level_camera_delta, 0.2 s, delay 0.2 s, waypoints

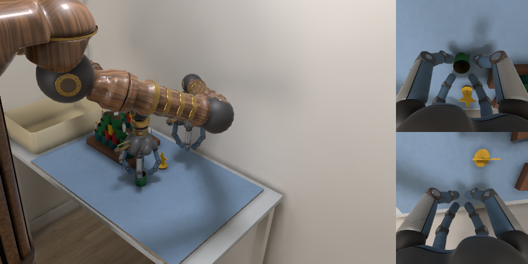R 18 894 1419, 0 100 0, 6 0 100, 26, tips 0 -23 179, 23 0 179, 0 22 179, -23 0 179. L -169 947 1282, 0 100 0, -100 0 -6, 56, tips 0 38 179, 38 0 178, 0 -38 179, -38 0 178. Base. Camera 1021, 3 50 86, 100 -7 0

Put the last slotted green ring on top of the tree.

R501500500500500500501t500500501i500500500m500500500r500500500 L501519499500499500487t500493500i494500500m500507500r506500500 B500500500
